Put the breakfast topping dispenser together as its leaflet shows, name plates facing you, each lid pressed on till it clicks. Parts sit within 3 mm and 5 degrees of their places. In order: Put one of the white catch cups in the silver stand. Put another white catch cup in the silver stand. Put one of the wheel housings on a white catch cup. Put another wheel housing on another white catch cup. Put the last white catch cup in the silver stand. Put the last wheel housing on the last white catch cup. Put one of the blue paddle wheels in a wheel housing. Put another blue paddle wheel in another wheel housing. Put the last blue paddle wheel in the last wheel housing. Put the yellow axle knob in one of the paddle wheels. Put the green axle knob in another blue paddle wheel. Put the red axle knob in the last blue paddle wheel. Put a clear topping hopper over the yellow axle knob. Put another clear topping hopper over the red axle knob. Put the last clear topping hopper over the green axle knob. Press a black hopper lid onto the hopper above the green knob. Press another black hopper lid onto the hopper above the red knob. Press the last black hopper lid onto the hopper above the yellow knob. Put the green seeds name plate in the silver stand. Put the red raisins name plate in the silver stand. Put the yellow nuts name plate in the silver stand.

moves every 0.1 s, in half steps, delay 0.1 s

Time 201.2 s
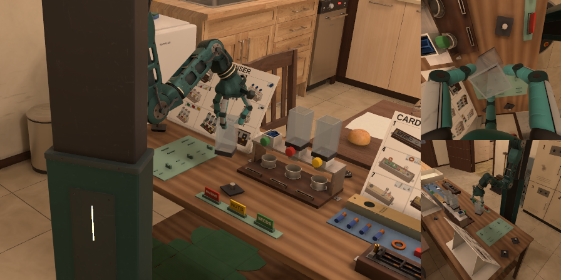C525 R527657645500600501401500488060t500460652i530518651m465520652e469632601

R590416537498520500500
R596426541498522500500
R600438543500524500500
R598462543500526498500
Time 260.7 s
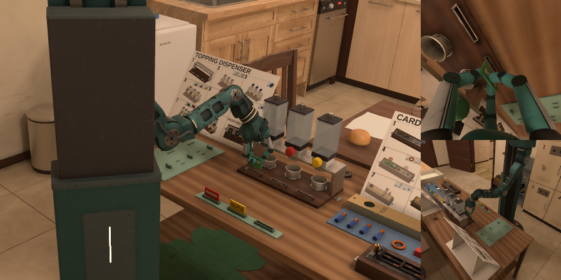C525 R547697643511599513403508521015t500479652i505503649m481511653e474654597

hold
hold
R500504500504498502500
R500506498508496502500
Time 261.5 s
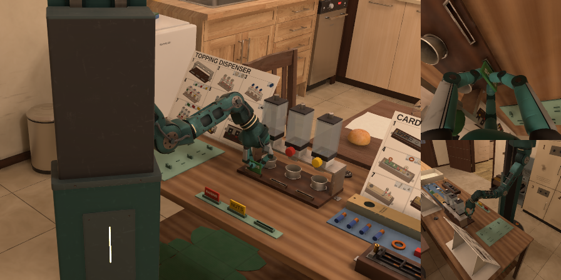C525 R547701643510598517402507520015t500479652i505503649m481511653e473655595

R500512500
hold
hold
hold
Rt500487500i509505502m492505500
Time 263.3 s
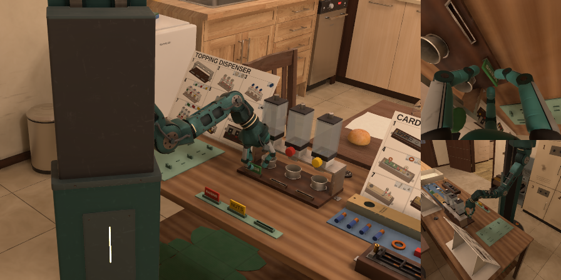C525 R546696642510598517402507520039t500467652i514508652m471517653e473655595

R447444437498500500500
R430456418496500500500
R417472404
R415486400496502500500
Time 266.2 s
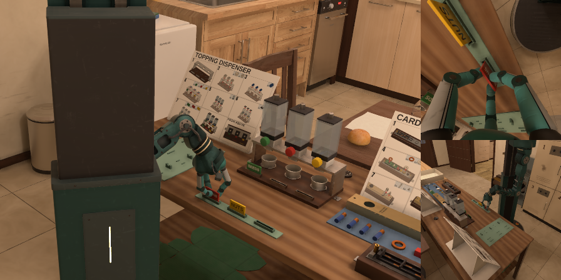C525 R511703602512598513403509522018t500477653i505503649m480511653e436670564

Rt500506498i487492490m509495497
Rt500506497m509495496
hold
hold
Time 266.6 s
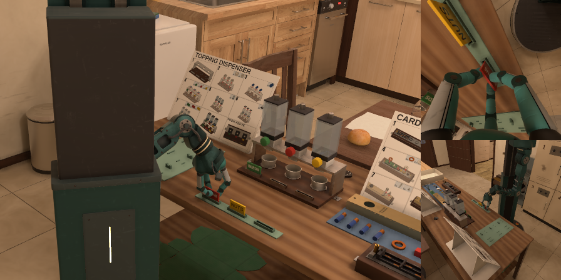C525 R511703602512598513403509522015t500479653i505503649m482510654e436670564

R500478500
R504454500500502498500
R526438505500504498500
R551434511502506498500
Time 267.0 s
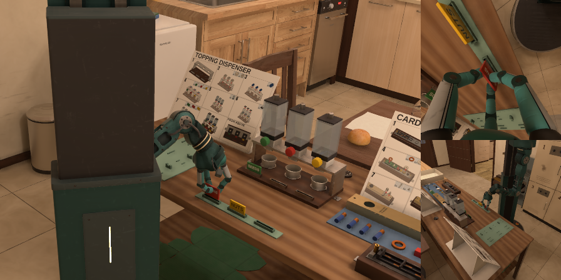C525 R512697602513598513403509523015t500479652i505503649m482510654e439670567

R579438526
R598450537500502500500
R609462546
R611474550
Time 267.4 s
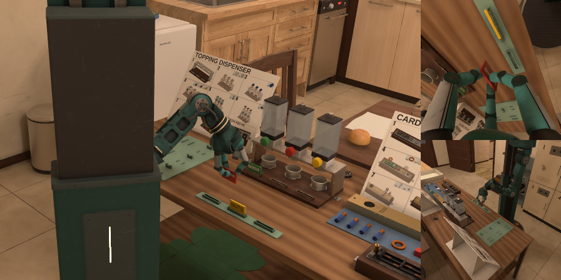C525 R530686608513598513404510525015t500479652i505503649m482510654e460666578

R611484554
R609496558
R603514559500498500500
R593530555500496500500
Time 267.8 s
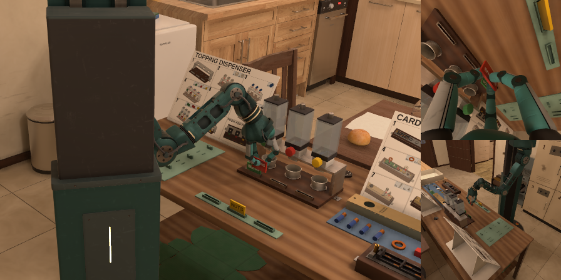C525 R553683619513598513404509525015t500479652i505503649m482510654e478655588

R566546541500496500500
R539554526500496498500
R515552511
R504542504502498498500
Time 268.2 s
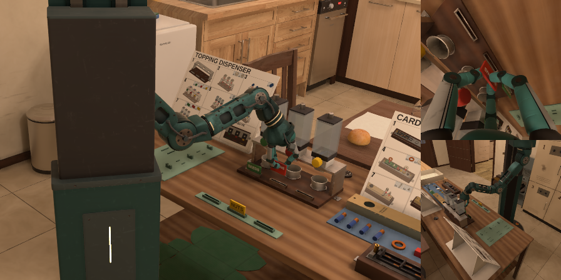C525 R565693626511599512403508522015t500479652i505503649m482510654e485649592

R498526500
hold
hold
hold
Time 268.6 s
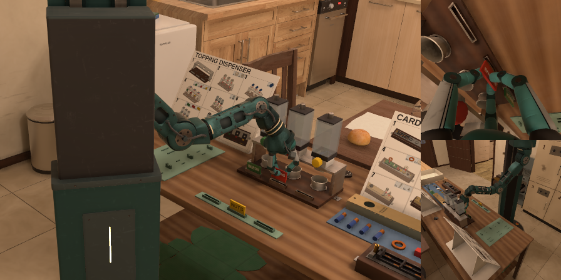C525 R565697626511598513403508522015t500479652i505503649m482510654e484650591

R498504500502498498500
R498508500504496496500
R500514498
R500518498
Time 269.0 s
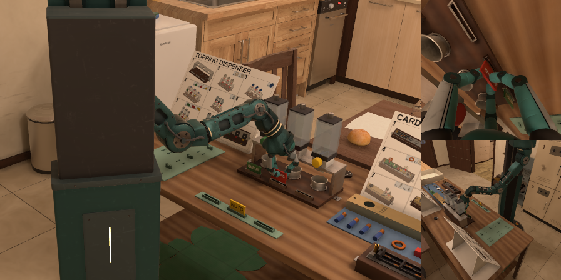C525 R565699626513598515403510520015t500479652i505503649m482510654e483651590

R500520500502500500500
R500520500
R500512500
hold
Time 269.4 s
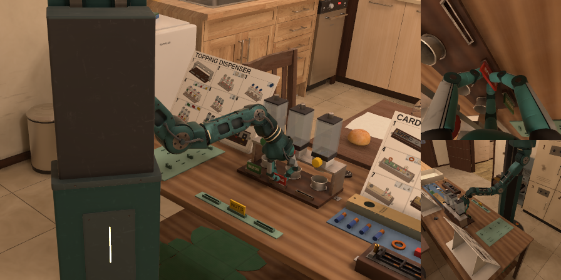C525 R565702626513598516403510520015t500479652i505503649m482510654e483651590

hold
Rt500488499i509505502m493504499
Rt500490498i508504501
Rt500491497i507504500m493504498
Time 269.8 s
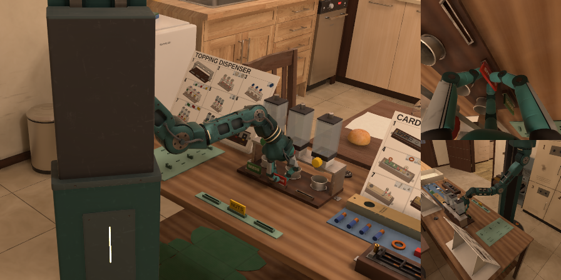C525 R565702626513598516403510520026t500471651i509505649m479512653e483651590

Rt500492500i510505502m491505500
Rt500497502i504503503
Ri502501503m496502501
Rt500502501
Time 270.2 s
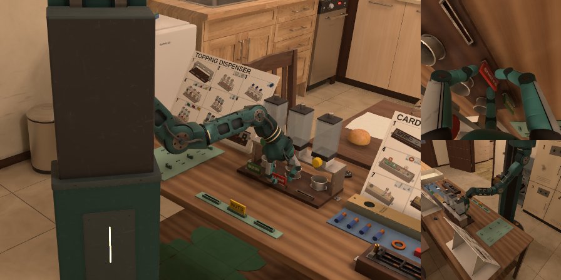C525 R565702626513598516403510520041t500466652i516509652m471517652e483651590

Ri498499500
Rt500501500
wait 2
R500474500
R498448498
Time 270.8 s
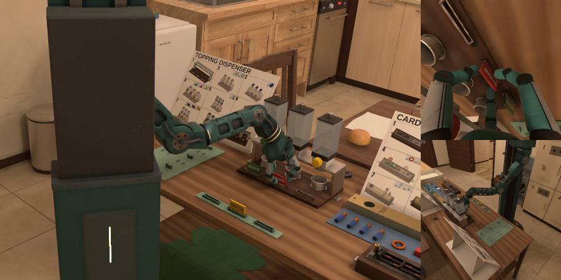C525 R565701626513598516403510520039t500467652i514508652m471517653e483651590

R485432483498500500500
R468434464
R447444437498502502500
R430456416
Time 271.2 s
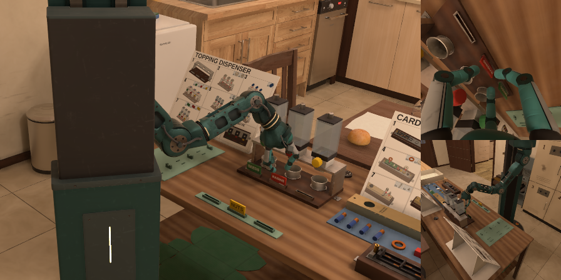C525 R559687619513598515403510521039t500467652i514508652m471517653e479655586

R419472402498500502500
R417486400496500502500
R415504398
R417520402
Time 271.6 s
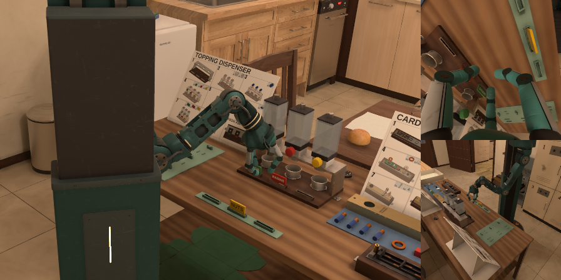C525 R542683599513598514403510521039t500467652i514508652m471517653e465664575

R428540418
R445552437498502502500
R468554462
R485550483
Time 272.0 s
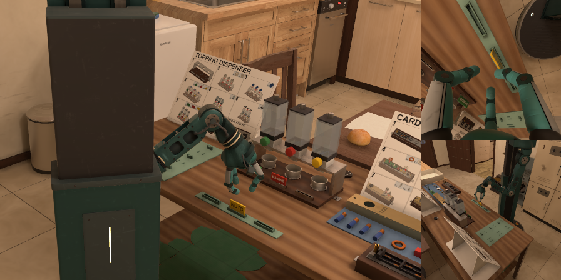C525 R530693586513598513403510522039t500467652i514508652m471517653e450669568

R496532498
R500512500
hold
hold
R502514500
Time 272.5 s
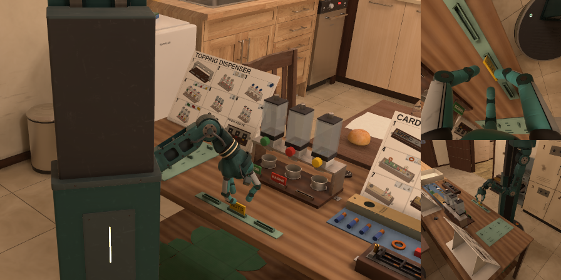C525 R530697585512598513403509522039t500467652i514508652m471517653e448669567

R502528500500500502500
R502534498
R500530498
R500518500
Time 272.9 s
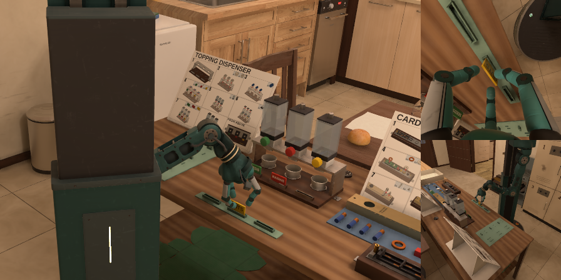C525 R530702585511599513403508522039t500467652i514508652m471517653e446670567

hold
R500500500
hold
Rt500510501i492496500m509495500
Rt500511500i489494496
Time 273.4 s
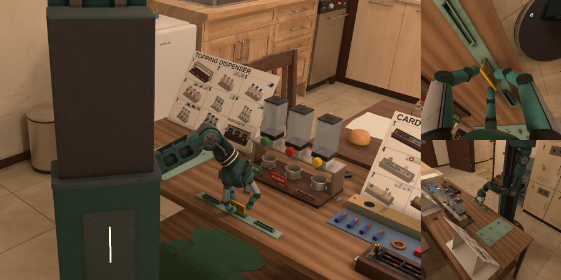C525 R530704585511599513403508522036t500469652i513508652m472516653e446670567

Ri489493495m509495500
Rt500504500i492495495
Rt500502500i491495495m504497499
Rt500504500i488493492m506497498
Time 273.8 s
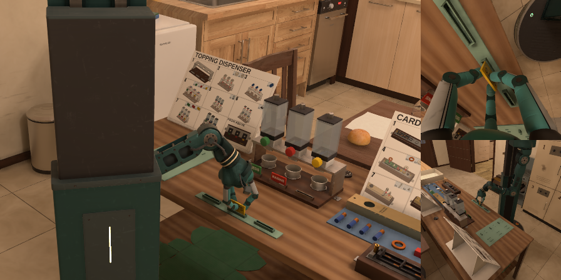C525 R530703585511599513403508522019t500477653i506503650m479512653e446670567

Rt500505499i487493491m508496497
Rt500506499i487492490m509495497
Rt500506498m510494496
Rt500506497m510494496
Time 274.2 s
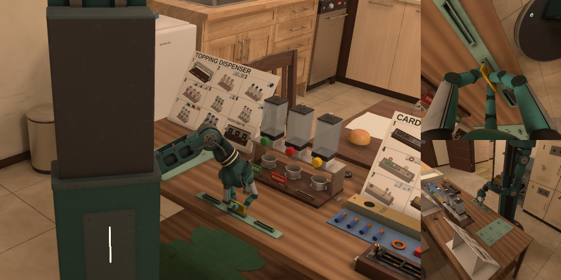C525 R530703585511599513403508522016t500478653i505503649m481511653e446670567

hold
hold
hold
R500478500
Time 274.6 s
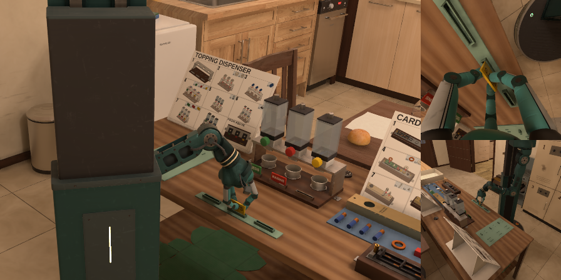C525 R530703585511599513403508522016t500479653i505503649m482511653e446670567

R504454502
R525436511
R547430520
R576436532
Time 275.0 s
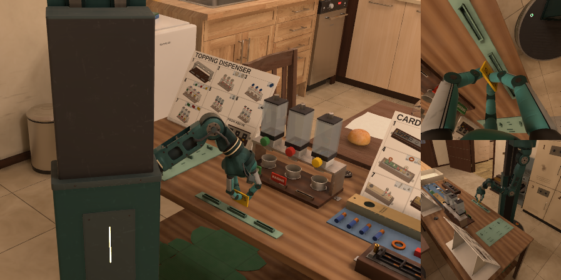C525 R535692587512598513403509522016t500479653i505503649m482511653e455668569

R596448543
R607460551
R611472552
R611486552
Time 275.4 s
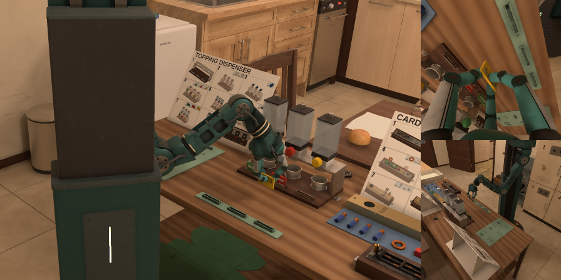C525 R556683596511599513403508522016t500479653i505503649m482511653e477658576

R611498554
R607516553
R597532547
R568548535
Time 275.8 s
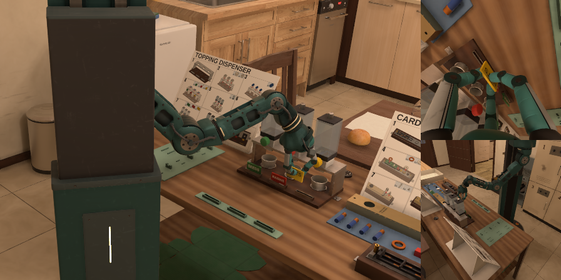C525 R579686607510599512403507522016t500479653i505503649m482511653e494644584

R539556522
R516554509
R504542502
R498526498500498498500
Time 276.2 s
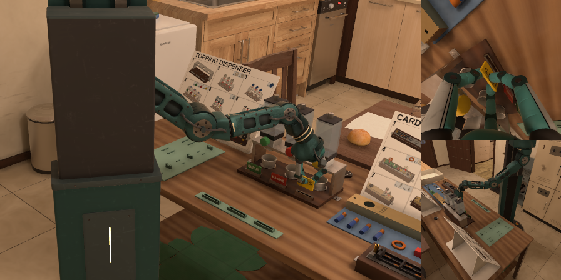C525 R584696610511599513403508522016t500479653i505503649m482511653e498639585

hold
R500502500
hold
hold
R502502500502500498500
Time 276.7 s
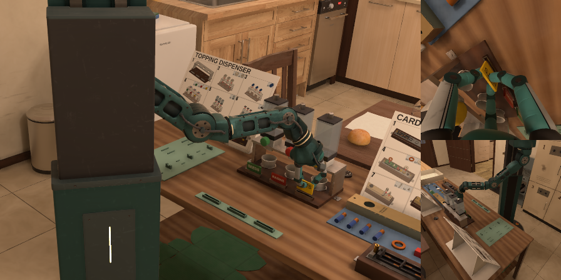C525 R584697610511599513403508521016t500479653i505503649m482511653e498639585

R502506500502500496500
R502514498
R500518500500500498500
R500520500
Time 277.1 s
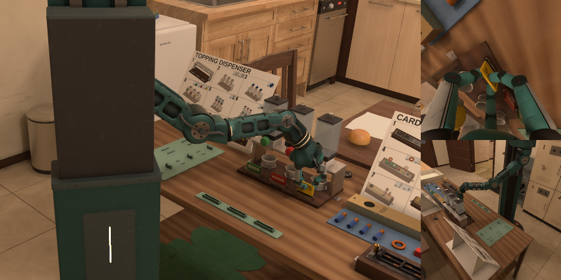C525 R584700610513598513403510521016t500479653i505503649m482511653e497640585

R500518500
R500510500
hold
hold
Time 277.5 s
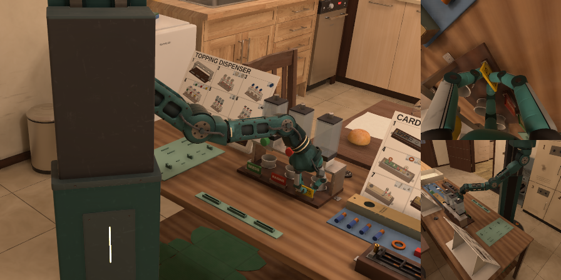C525 R584702610513598513403510521016t500479653i505503649m482511653e497640585

Rt500488499i507504500m493504499
Rt500490498
Rt500491497i507504500m493504499
Rt500492500i509505502m491505500
Rt500496502i504503503m494503501
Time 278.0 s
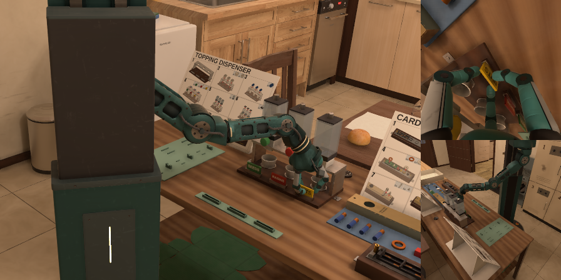C525 R584702610513598513403510521034t500468650i512507649m474515652e497640585

Rt500499502i502501503m497502501
Rt500502501
hold
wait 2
R500480500i513508500m501500500
